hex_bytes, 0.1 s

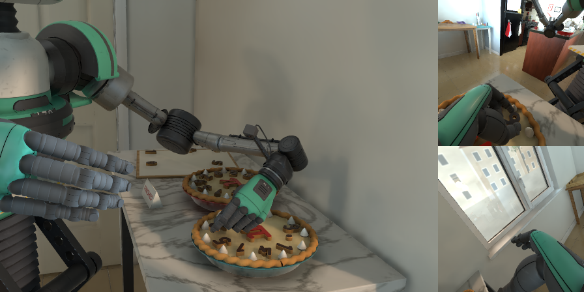R -134 146 446, 63 39 67, 75 -7 -66, 96, tips 15 -12 123, 21 106 124, 4 106 125, -13 107 122, -28 104 102. L 10 406 865, -65 75 14, 22 0 98, 10, tips 16 -30 124, 15 -66 125, 7 -44 67, -10 -41 60, -22 -40 54. Base. Camera 473, 1 27 96, 100 -3 0

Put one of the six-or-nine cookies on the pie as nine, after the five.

8008008008008008000008008008008008008008008008008008008008008008007EC80780F800800800FFF800800800800800800800800800800800800800800800800800800
